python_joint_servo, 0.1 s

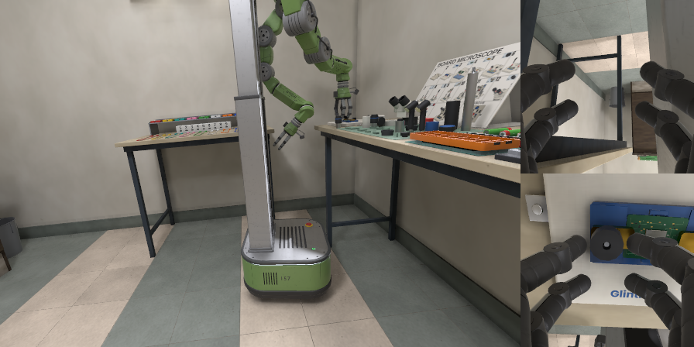R joints -57 22 22 44 146 106 -81, 361 230 871, 0 0 -100, 25 -97 0, 30, tips 18 -23 147, 18 23 147, -18 22 147, -18 -22 147. L joints -9 -47 29 70 144 115 -126, -11 204 733, -67 7 -74, -10 -99 0, 49, tips 18 33 147, 18 -33 146, -18 -33 146, -18 33 146. Torso joints 835. Base. Camera 42 -1208 943, -12 96 -26, 99 10 -8
right.servo_j([-0.989, 0.383, 0.389, 0.760, 2.556, 1.852, -1.420])
right.gripper.move(0.030)
right.move_thumb(0.018, -0.023, 0.147)
right.move_index(0.018, 0.023, 0.147)
right.move_middle(-0.018, 0.022, 0.147)
right.move_ring(-0.018, -0.022, 0.147)
left.servo_j([-0.159, -0.826, 0.512, 1.221, 2.509, 2.011, -2.194])
left.gripper.move(0.049)
left.move_thumb(0.018, 0.033, 0.147)
left.move_index(0.018, -0.033, 0.146)
left.move_middle(-0.018, -0.033, 0.146)
left.move_ring(-0.018, 0.033, 0.146)
torso.move(0.835)
base.move(0.000, 0.000, 0.000)

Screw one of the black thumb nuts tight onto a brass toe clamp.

right.servo_j([-0.972, 0.353, 0.439, 0.736, 2.559, 1.848, -1.905])
right.move_index(0.018, 0.024, 0.147)
right.move_middle(-0.018, 0.022, 0.146)
right.move_ring(-0.018, -0.022, 0.146)
left.gripper.move(0.050)
left.move_index(0.018, -0.034, 0.147)
left.move_middle(-0.018, -0.034, 0.147)
left.move_ring(-0.018, 0.032, 0.147)
